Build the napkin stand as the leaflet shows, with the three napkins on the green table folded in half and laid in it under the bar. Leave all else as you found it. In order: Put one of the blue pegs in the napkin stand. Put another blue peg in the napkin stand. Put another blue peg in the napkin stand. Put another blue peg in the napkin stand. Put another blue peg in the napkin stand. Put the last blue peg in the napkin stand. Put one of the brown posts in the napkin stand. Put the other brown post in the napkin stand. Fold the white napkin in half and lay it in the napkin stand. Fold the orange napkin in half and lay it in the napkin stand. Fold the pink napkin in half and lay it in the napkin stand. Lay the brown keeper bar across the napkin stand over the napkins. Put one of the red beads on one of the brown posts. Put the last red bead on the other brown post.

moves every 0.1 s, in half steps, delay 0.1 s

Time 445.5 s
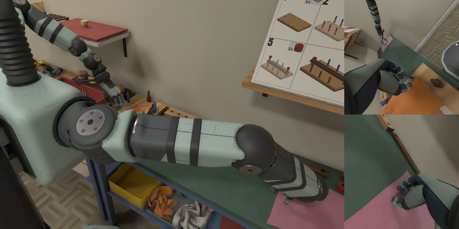C536 R599668367499600500539501592020t513523604i517556605m503556605r489555602e537577329 L442637454500600500416500555020t513477604i518444606m504444605r489444602e367545466

hold
hold
hold
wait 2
R494502503
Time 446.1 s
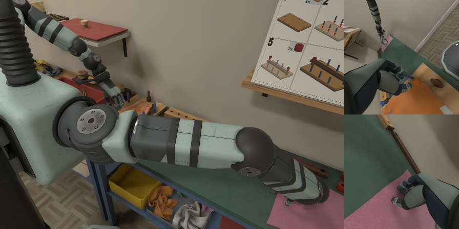C536 R599668367499600500539500592020t513523604i517556605m503556605r489555602e537577329 L442637454500600500416500555020t513477604i518444606m504444605r489444602e367545466

R492506506
R492508506
R490508504
R493504501
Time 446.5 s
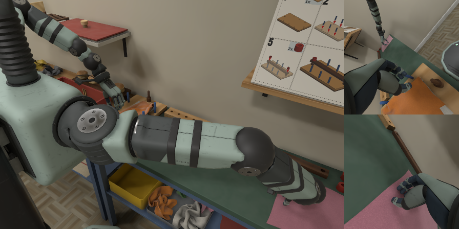C536 R598671368500600500539500592020t513523604i517556605m503556605r489555602e537578329 L442637454500600500416500555020t513477604i518444606m504444605r489444602e367545466

hold
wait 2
R497498500
R497500500
R497502500
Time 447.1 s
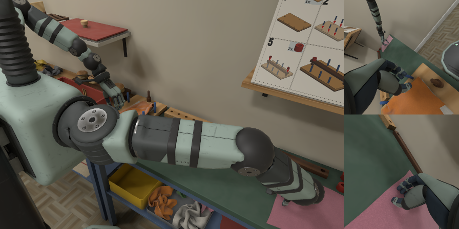C536 R598671368500600500539500592020t513523604i517556605m503556605r489555602e537579330 L442637454500600500416500555020t513477604i518444606m504444605r489444602e367545466

hold
L497500500
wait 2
R496502499
R493502501
R487500504
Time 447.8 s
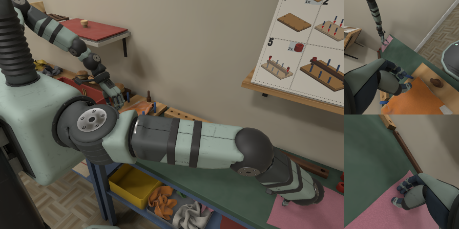C536 R597671368500600500540500592020t512523604i517555605m503556605r489555602e537579330 L441637454500600500416500555020t513477604i518444606m504444605r489444602e367545466

R482500507t501501500
R477500511t502501500i501500500
R469500517t503501500
R463502520t504501500
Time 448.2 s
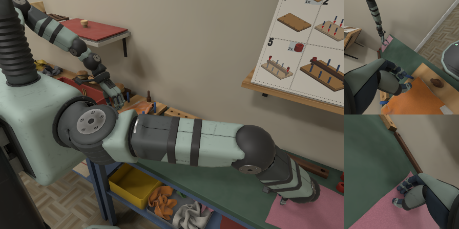C536 R595671370500600500540500592020t510523604i518555605m503556605r489555602e537575330 L442637454500600500416500555020t513477604i518444606m504444605r489444602e367545466

R461500523t505501500
R456500524500500500500i500501501
R456502527m500500501
R455502526m500499500
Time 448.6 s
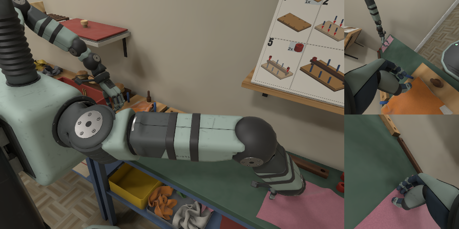C536 R587671375500600500540500592019t513523604i518555605m503556605r489555602e537570330 L441637454500600500416500555020t513477604i518444606m504444605r489444602e367545466

R454502524t503501501i500501500
R455502526
R455502526t502500501i500502500m500501500
R454502527i500501500
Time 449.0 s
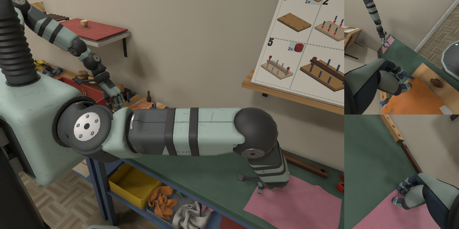C536 R579671381501600500540500592019t511523605i518555605m503555605r489555602e537567332 L441637454500600500416500555020t513477604i518444606m504444605r489444602e367545466

R452502526t505500500
R454502524t506501500i500499500
R455502526
R455500526t507501500
